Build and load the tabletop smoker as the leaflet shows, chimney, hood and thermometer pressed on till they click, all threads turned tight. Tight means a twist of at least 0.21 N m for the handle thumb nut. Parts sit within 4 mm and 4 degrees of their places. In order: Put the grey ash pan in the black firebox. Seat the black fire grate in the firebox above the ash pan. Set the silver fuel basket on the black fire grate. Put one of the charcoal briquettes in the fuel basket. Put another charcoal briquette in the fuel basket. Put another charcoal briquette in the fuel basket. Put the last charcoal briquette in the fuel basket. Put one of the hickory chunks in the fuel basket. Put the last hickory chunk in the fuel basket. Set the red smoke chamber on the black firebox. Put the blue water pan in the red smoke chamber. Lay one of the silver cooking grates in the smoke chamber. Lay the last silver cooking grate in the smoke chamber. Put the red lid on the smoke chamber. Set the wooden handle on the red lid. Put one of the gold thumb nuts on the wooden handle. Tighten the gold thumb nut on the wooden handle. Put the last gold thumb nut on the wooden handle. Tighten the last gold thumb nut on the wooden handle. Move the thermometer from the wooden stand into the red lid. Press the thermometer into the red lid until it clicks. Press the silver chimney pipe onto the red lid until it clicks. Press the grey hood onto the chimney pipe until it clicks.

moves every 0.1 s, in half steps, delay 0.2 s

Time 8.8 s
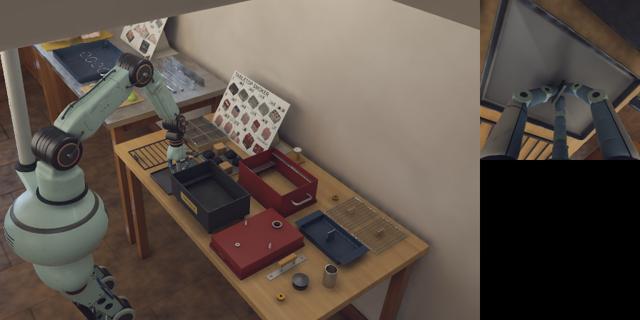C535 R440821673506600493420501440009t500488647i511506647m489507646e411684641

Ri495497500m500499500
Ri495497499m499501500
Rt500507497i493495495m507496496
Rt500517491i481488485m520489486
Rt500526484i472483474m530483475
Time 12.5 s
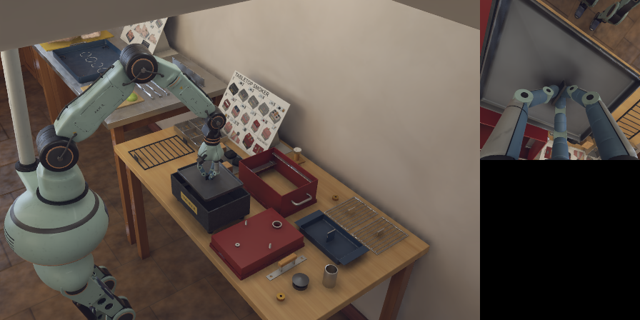C535 R476785624493600495441500581000t500490645i505504645m495504645e423661603

R500518500
R499540497499500502500
R499558497
R501566498
R498570499
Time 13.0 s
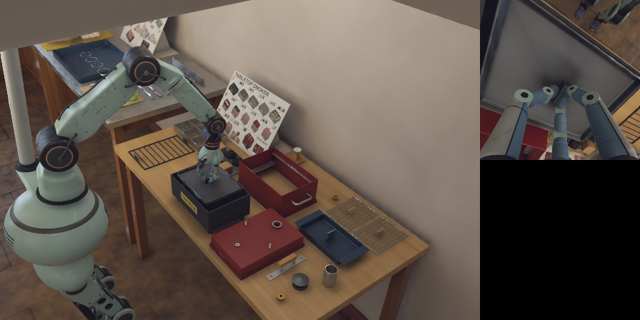C535 R475793624492600494441500581000t500490645i505504645m495504645e426666604

R498568499
R500562500
R500554500
R500540500
R498524499
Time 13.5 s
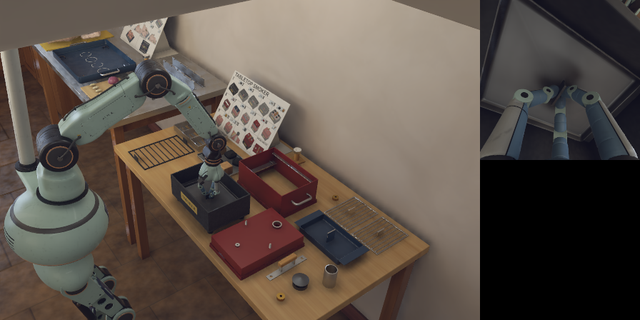C535 R475811623492600494441500581000t500490645i505504645m495504645e433678607

R498508499
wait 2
R498506499t500513493i483490488m516490489
R498504499t500499500i499500500m501500500
Rt500498500i502501500m498501500
Rt500496500i503502500m497502500
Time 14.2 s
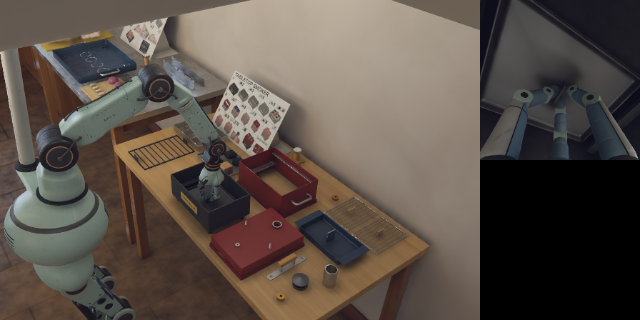C535 R476814623493600495441500581001t500489645i505504646m494504645e434680608

Rt500491500i510505500m491505500
Rt500488501i511505500m490505501
Rt500487502i512505501m488505502
Rt500489502i507503501m489505503
R500492500t500491502i502501501m490504503
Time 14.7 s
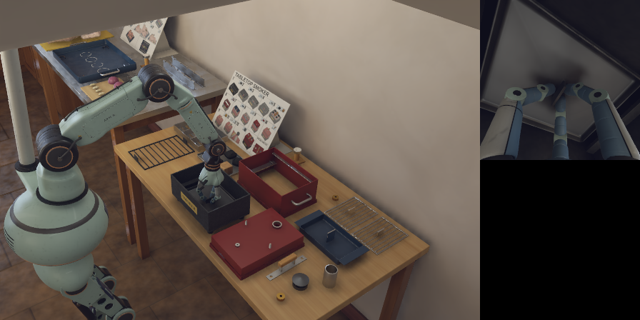C535 R475814623493600495441500581023t500478645i517510646m486509644e434680608

R500472500t500499501i497498499m499500501
R496440503t500512497i487492494m512493495
R490410506500496500500t500523491i476486485m526486485
R476396519502488501500t500502501i504502502m498502502
R458396536502480501500
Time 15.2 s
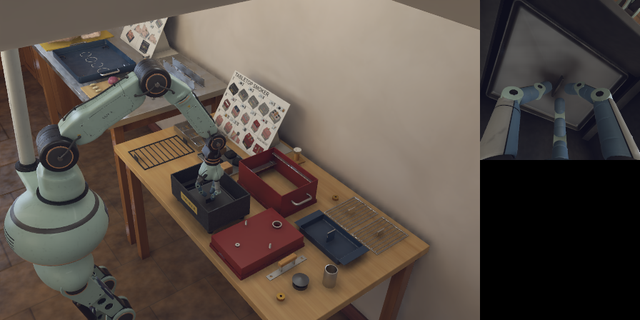C535 R475802624493600495440500580005t500485643i507504641m492504641e429671606

R439420556502468501500m489508506
R418448572504458502500
R407482580504454502500
R406504583504452500500
R407516584504452500500
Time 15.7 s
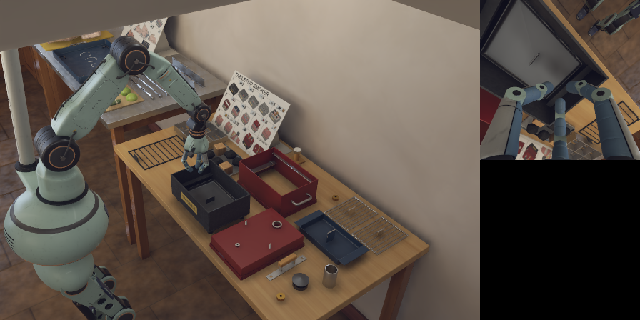C535 R456784640495600495418499558025t500479647i518510647m482510647e413655611

R405520585504452500500
R404522582504452502500
R406522583504452502500
R406522583504452500500
R406522583504454500500
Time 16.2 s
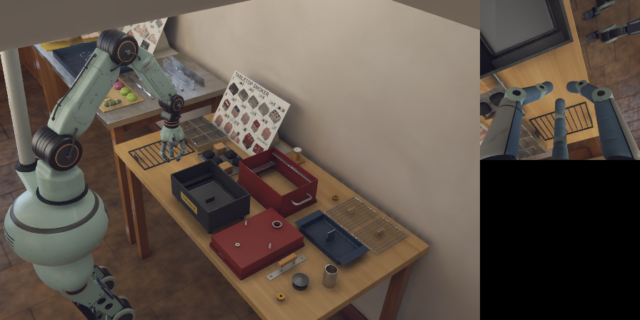C535 R428790664497600496401498512026t500479647i518510647m482511647e401656624

R406520583504452500500
R406522583504452500500
R405522585504452500500
R406522583504452500500
R410526579504454500500
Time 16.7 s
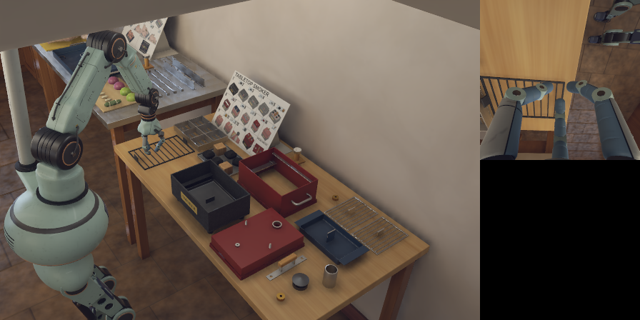C535 R405795685499600498404499472026t500479647i518510647m482511647e388662638

R414536576503458499500
R438546557503468499500
R468552530503482499500
R489542512
R498520504
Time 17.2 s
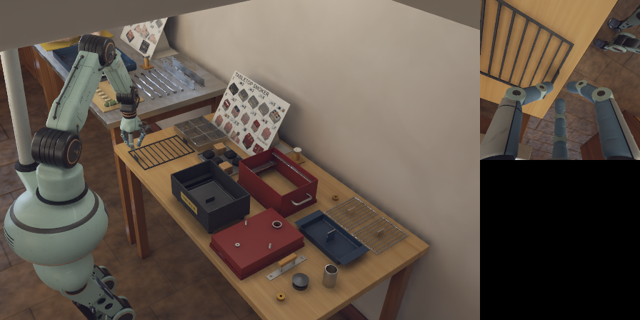C535 R386805701501600499419500442026t500479647i518510647m482511647e378673650

hold
hold
Rm499500500
Rt500496500i504503500m496502500
R500502500
Ri503502500
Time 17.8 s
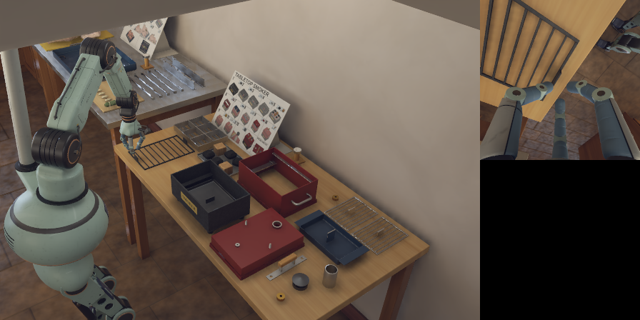C535 R385808701501600500419501442028t500478647i519511647m481511647e378674651

hold
hold
R502520501t500506500i495497500m504497500
R503540504500498500500
R502550501t500506500i495497500m504497500
R502548501t500506500i495497500m505498500
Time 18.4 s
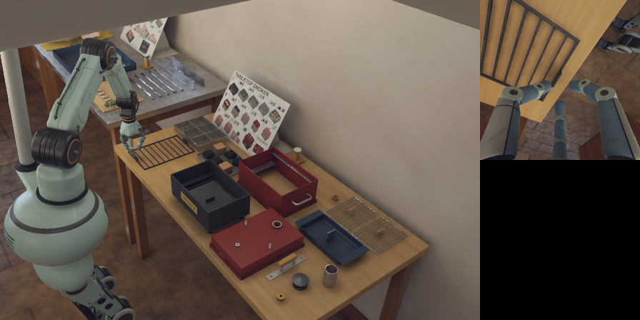C535 R386811702501600500419501442030t500478647i520512647m480511647e378678653

R502538501t500506500i495497500m505498500
R500526500t500506500i495497500m505498500
R500514500t500506500i495497500m505497500
Rt500501500i495497500m505497500
Rt500500499i494497499m505497500
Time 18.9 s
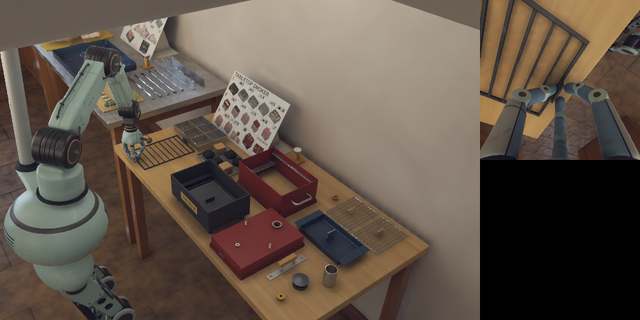C535 R386821702501600500419500441013t500486647i513507647m487508647e379685656

Ri494497499m505497500
Ri495497499m505497499
Rt500501499i498498499
Rt500512494i487492491m513492491
Rt500522488i476486480m525486480
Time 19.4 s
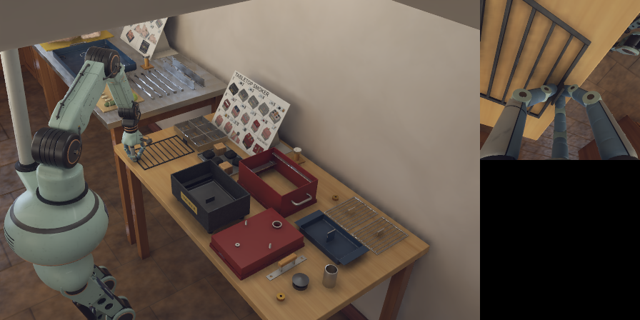C535 R386822702501600500419501441001t500488646i506503646m494503646e379685656

Rt500528482i468482469m532482469
Ri469482471m531482471
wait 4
R500496500
hold
hold
hold
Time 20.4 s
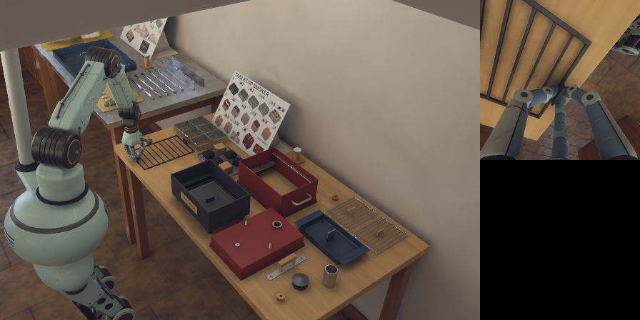C535 R386821702500600500419500441000t500489646i505504646m495504646e379685656

R502476501
R504454502
R506442506
R508438506500500500500
R511436508i470481471
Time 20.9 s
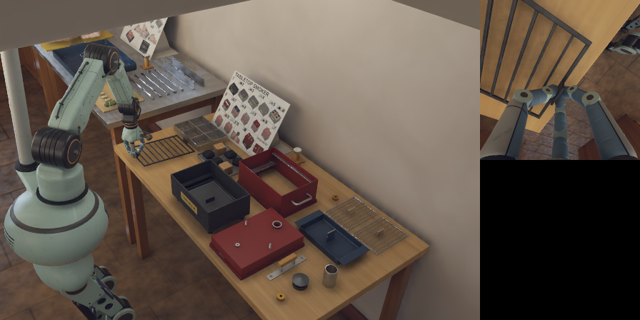C535 R387814703500600500419500441000t500489646i505504646m495504646e379679654

R512438507
R513438509
R515440510
R516444513
R515446510t500529480
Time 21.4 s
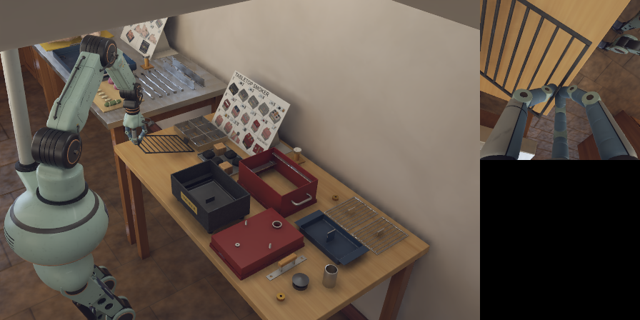C535 R390797705500600500419499441001t500486647i505504646m495504646e379670648

R510438507
R504430502
R501416498502502496500
R504404497502504496500
R511398492501510498500
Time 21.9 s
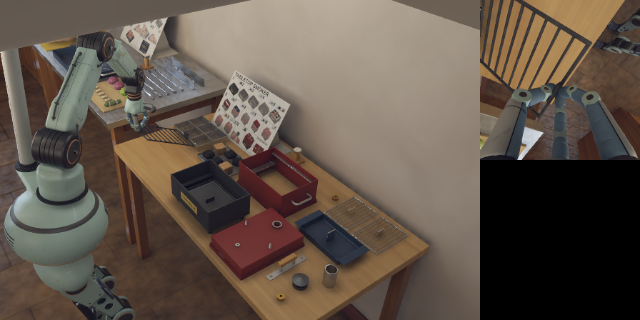C535 R392780706499600499419499441002t500485648i505503645m495503645e379661641

R520400488501516498500
R531414480501526498500
R540428476502534496500
R544452473502538496500
R545470472502538496500
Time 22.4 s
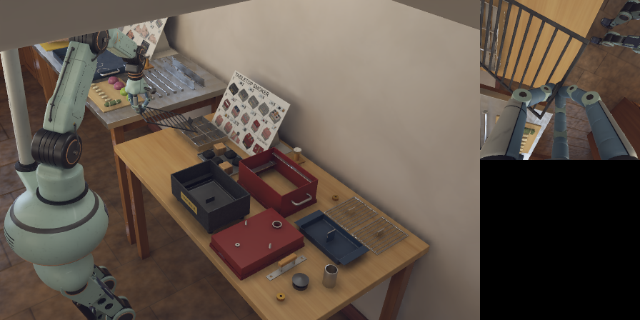C535 R398756702499600500409499458002t500485648i505503645m495504645e379650630

R543486471499538497500
R543494471499538497500
R545496472500538496500
R545494472500538496500
R543494471500538496500
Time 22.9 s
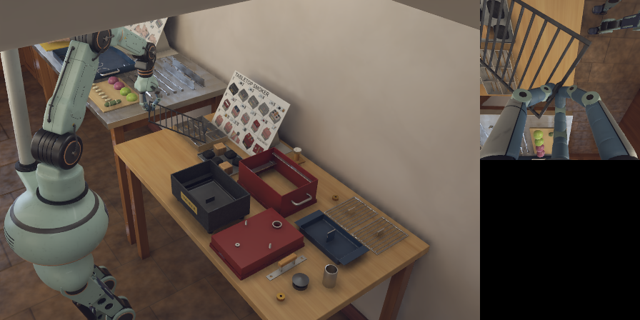C535 R411752695499600500400499493002t500485648i505503645m495503645e383647624

R543496471499538497500
R542496473499536497500
R545496472498538495500
R545494472498538495500
R543494471500536496500
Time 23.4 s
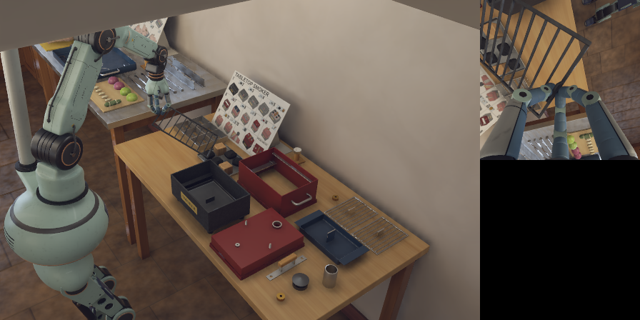C535 R423752687499600500404499528002t500485648i505503645m495503645e388646620

R543496471498536495500
R545496472498538495500
R545496472497538496500
R543496471497538496500
R543496471497538496500
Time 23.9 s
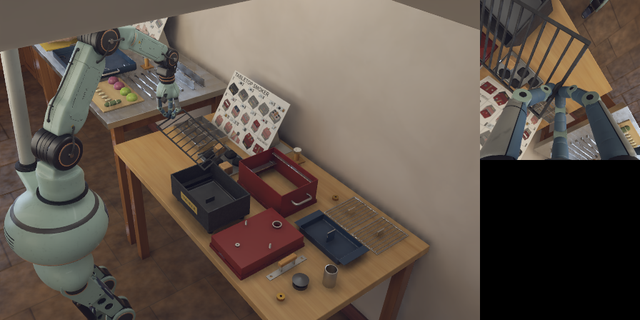C535 R435751680500600501420499560002t500485648i505503645m495503645e392646617

R543494471497538496500
R543496471497538496500
R545496472497536496500
R545496472497536496500
R543496471497538496500
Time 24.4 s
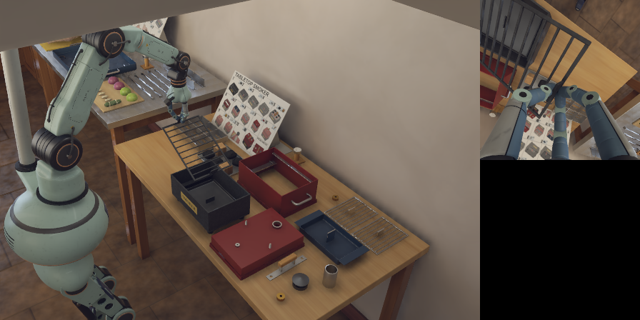C535 R447751672500600501446500584002t500485648i505503645m495503645e396646614

R542494473496538498500
R543494471496538498500
R543496471496538498500
R543496471496536498500
R543496471496538498500
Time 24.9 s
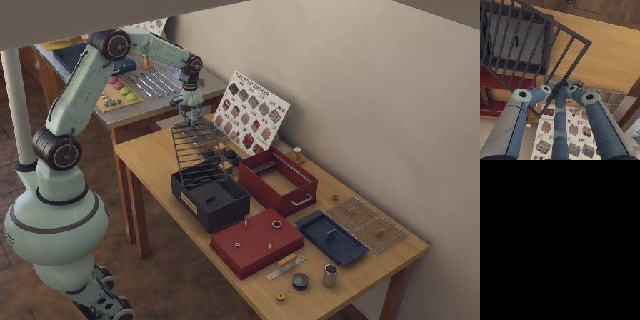C535 R459750664501600501479499598002t500485648i505503645m495503645e401648611

R543496471496538498500
R544496473496538498500
R545494472496538500500
R543496471497538501500
R543496471498536499500
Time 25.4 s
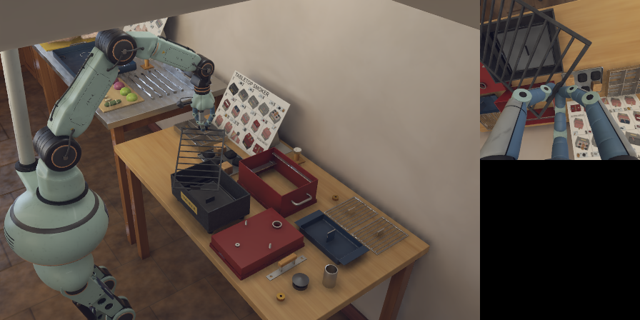C535 R471750656501600500515500599002t500485648i505503645m495503645e407650609

R543494471496538498500
R543496471496538500500
R543496471497538501500
R542496473497538501500
R543496471497538501500
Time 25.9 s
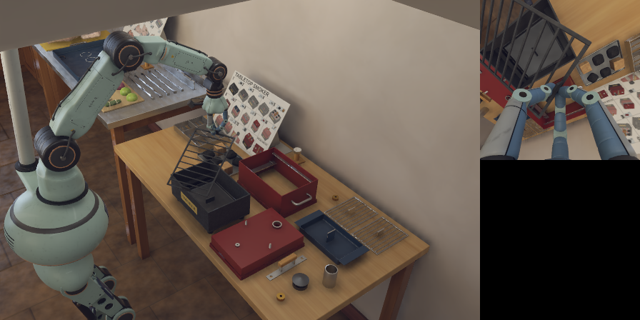C535 R484749648502600501551499586002t500485648i505503645m495503645e413653607

R543496471497536501500
R545496472497538501500
R542500473497536501500
R532514479497528501500
R519530485496518503500
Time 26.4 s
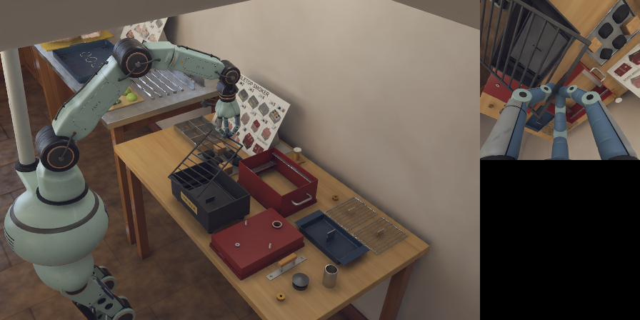C535 R495749641502600500576498565002t500485648i505503645m495503645e420658605

R508524493
R501508498499502502500
hold
R498496499498500504500
R500496500497500505500
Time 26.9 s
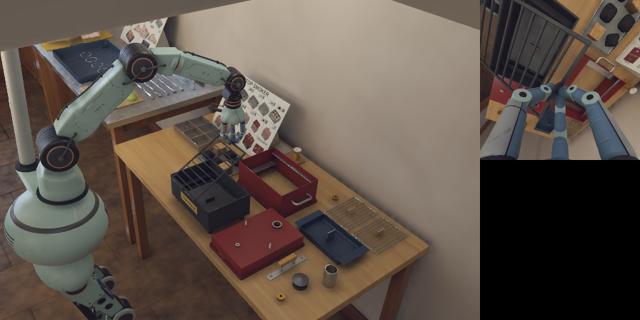C535 R498754639502600500581498559002t500485648i505503645m495503645e422661604

hold
hold
R498498499498500504500
hold
R500510500
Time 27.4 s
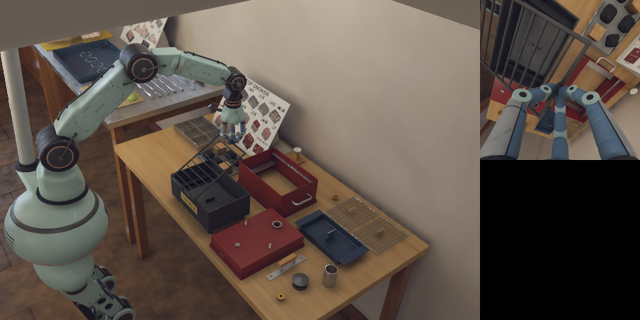C535 R498754639501600500581499559002t500485648i505503645m495503645e423662605

R501532498
R501550498
R504558500
R509558505
R513558509
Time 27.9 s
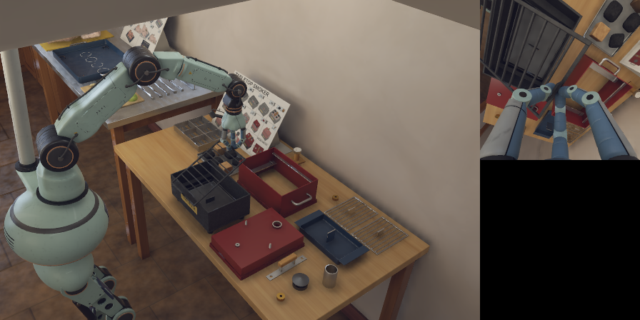C535 R499765639501600500581500559002t500485648i505503645m495503645e426666606

R515556510
R515558510
R511560508t500529481
R508560506
R504554505
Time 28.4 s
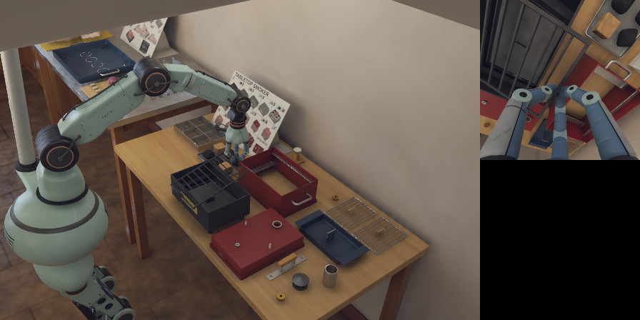C535 R502780642500600499581500559000t500487646i505503645m495503645e432677609

R504540502
R502522501
Rt500526483
hold
hold
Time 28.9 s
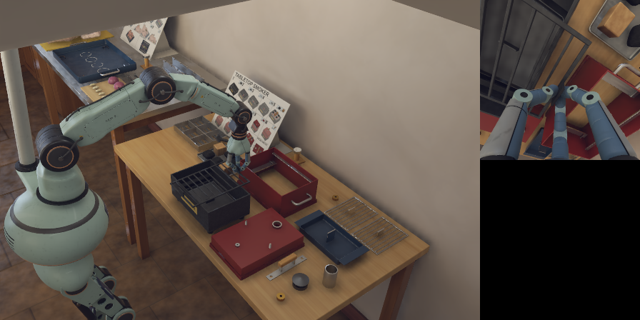C535 R503790643500600499581501559000t500489645i505504645m495504645e435684611

R500498500501500498500t500514493i483490488m517490488
R498494499t500499500i499500500m501500500
R496478495t500498500i502501500m498501500
R489466492t500496500i503502500m497502500
R469464477t500490500i511506500m490506500
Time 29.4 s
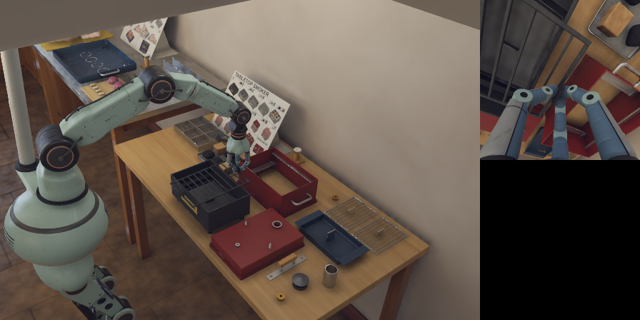C535 R503788642501600500581499559004t500487646i506505647m493505647e434681610

R449472464t500479500i523512499m477512499
R438484455t500484501i522511500
R434494453i513507500m487507500
R432500453
R438504455t500499500m499500501
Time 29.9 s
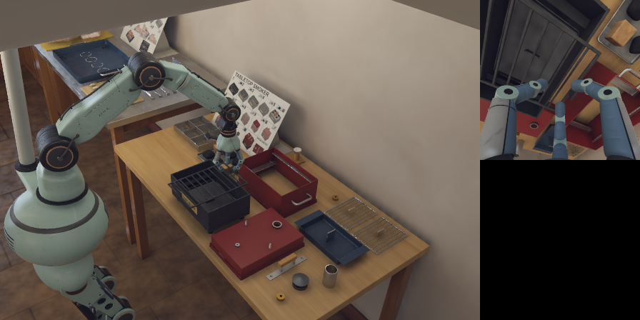C535 R490782633501600500581499559049t500468647i528517646m472516646e426666605

R451512465
R466518475
R482514486
hold
hold
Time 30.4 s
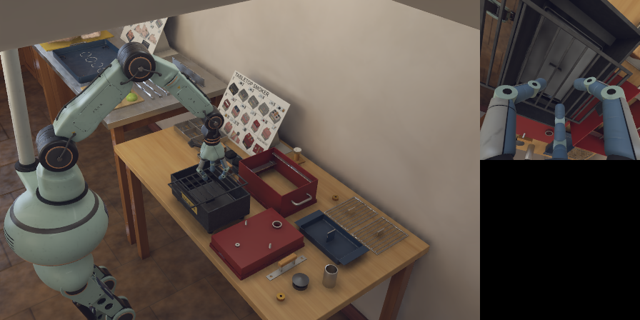C535 R478785624501600500581499559050t500467647i529517646m471516647e422659602

hold
hold
hold
R499502502
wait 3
R496502498t500488500i510506500m490506500
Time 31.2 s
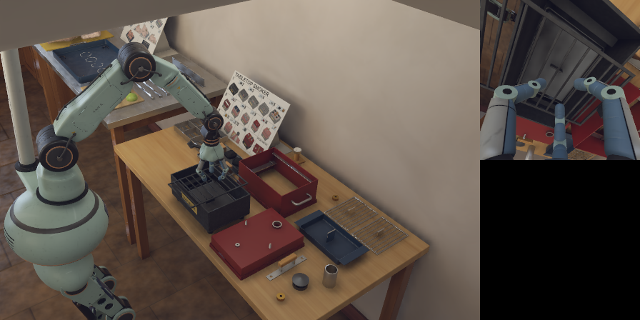C535 R478785624501600500581500559050t500467647i529517646m471516647e422659602

R490506497t500481500i516509500m484509500
R492520498
R497532501
R500532500
R500526500m499501500
R500524500
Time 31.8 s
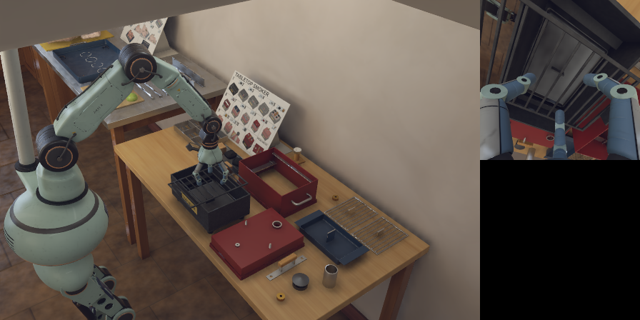C535 R477790624500600500581500559085t500449647i544525646m456525647e424662603

R500522500
R502512501
R500504500
hold
hold
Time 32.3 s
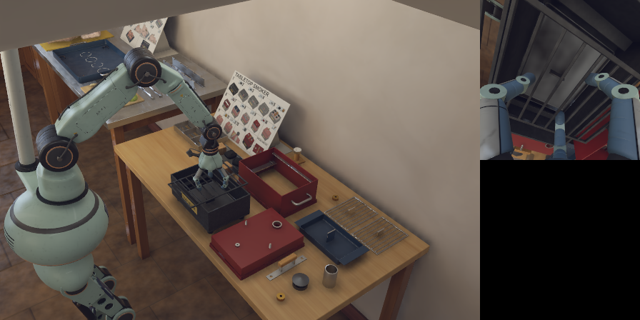C535 R477795624501600500581500559087t500448647i544526646m456525647e426664604

Rt500510500i491495501m509495500
Rt500514500
Ri493496500m507496500
Rt500511499
Rt500514498i497497499m503497500
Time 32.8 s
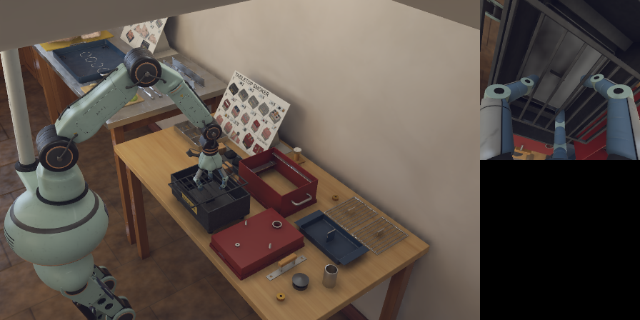C535 R477795624501600500581500559070t500458647i537522647m463522647e426664604

Rt500517497i496495499m504496499
Rt500518496i495493499m505493499
Rt500518495i495490499m506490498
Rt500518494i495486498m506486498
Rt500517494i495483498m506484497
hold
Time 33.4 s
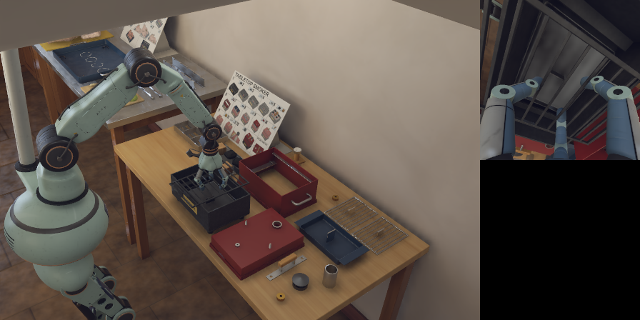C535 R477795624501600500581500559066t500463647i536524647m464524647e426665604

hold
hold
hold
R500496500
R500494500
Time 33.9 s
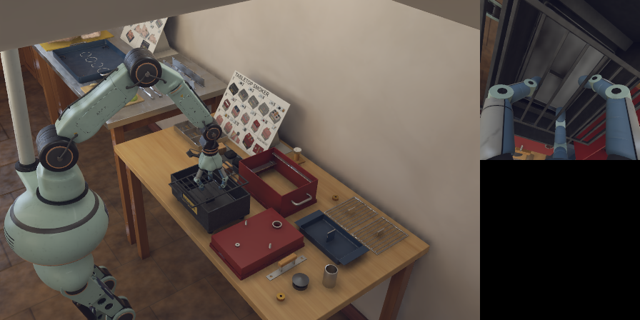C535 R477795624501600500581500559065t500461647i536520647m465521646e426665604

hold
hold
hold
R500482500
R498466499500504500500
R499466497500524500500
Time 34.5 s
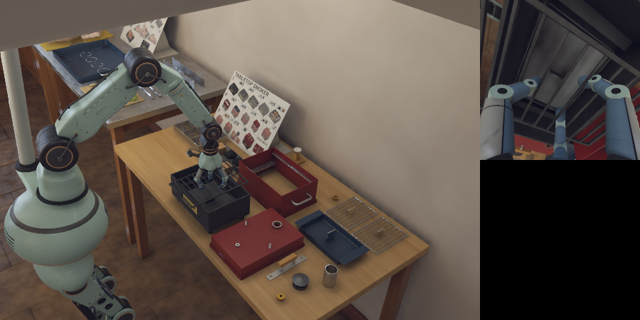C535 R477795624501600500581500559064t500461647i536520647m465521646e425664603

R499476497500546500500
R500488496500560500500
R500494496500562500500
R500498496499562502500
R500498496499562502500
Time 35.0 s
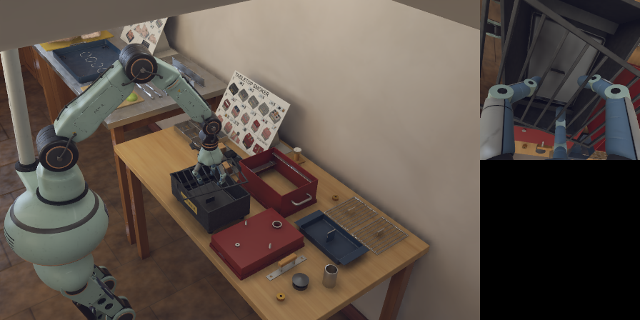C535 R477789623501600500596499527063t500461647i535519647m466521646e423660602

R500498496500562500500
R500496496500562500500
R500496496500562500500
R502498496500562500500
R500498496500564500500
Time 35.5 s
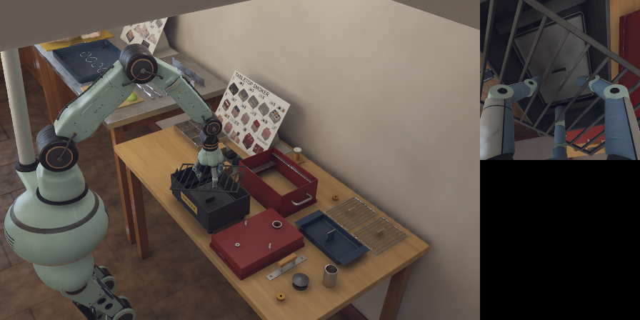C535 R477789622500600499595500469060t500461647i534518646m467519645e423661601

R500496496500562500500
R499496497501554498500
R499498497500544500500
R499498497500526500500
hold
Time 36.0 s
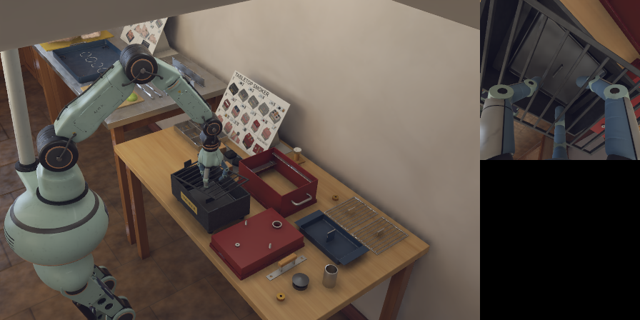C535 R477789621501600500565499424060t500461647i534518646m467519645e423660601

hold
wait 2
R500498500
R500500500
hold
hold
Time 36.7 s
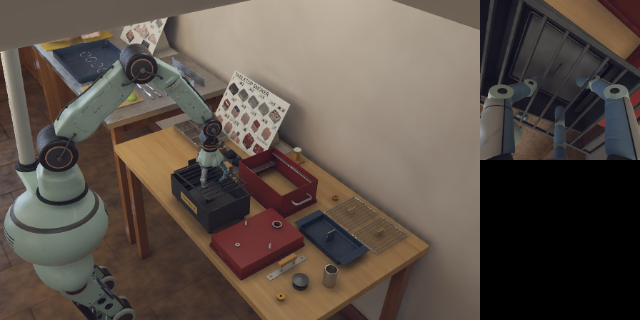C535 R477789621501600499559499419060t500461647i534518646m467519645e424661601

hold
R497498501508502506500
R497502501517502511500
R500526500516502508500
R501550498511502506500
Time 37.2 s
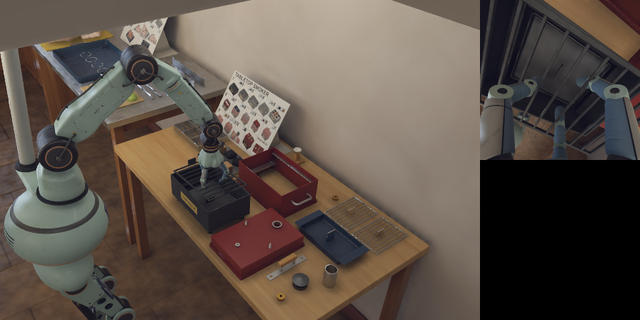C535 R477790621496600505558506419060t500461647i534518646m467519645e425661599

R498566499
R500566500
R498564499
R500558500
R500542500
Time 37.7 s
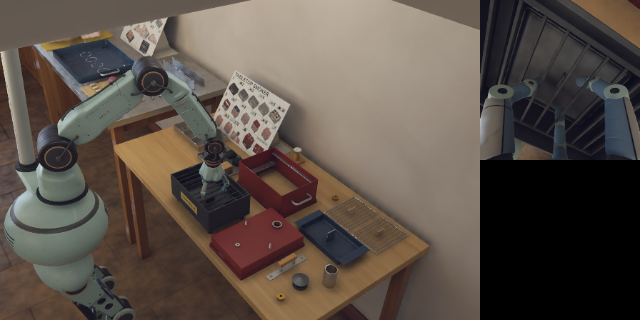C535 R476806621494599509557511419060t500461647i534518646m467519645e433673601

R500524500
R498508499
hold
hold
R500500500
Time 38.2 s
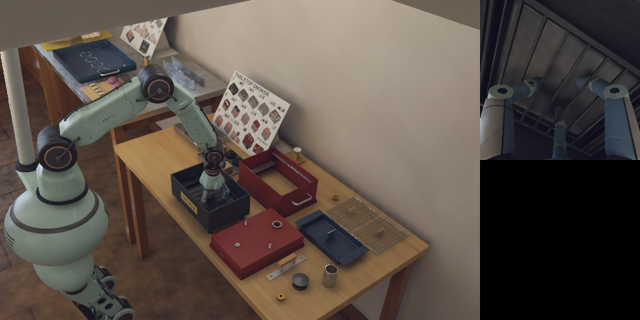C535 R477813621494599510557511419060t500461646i534518646m467518645e435677601

R500502500t500501500i502502500m497502501
Ri500501500m499501500
R500500500498498499500t500499500i501500500
R502498496488498493500t500498500i502500500m498500500
R503496495479498489500t500498500i503500500
R502496496485498490500
hold
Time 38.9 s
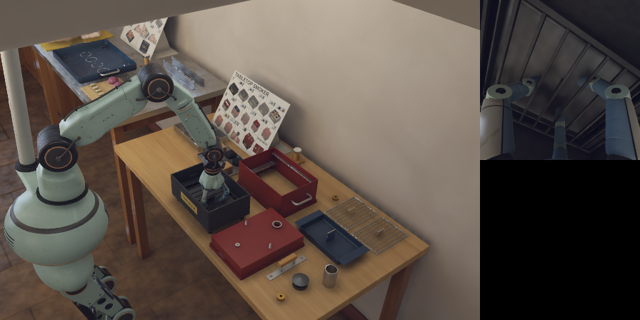C535 R477813621498600502559502419066t500457647i536519646m465520646e434676604

hold
hold
Rt500501499
R502498501t500495499i505503500m495503500
Rt500493499i507505500m493504500
R502498501t500493500m494504501
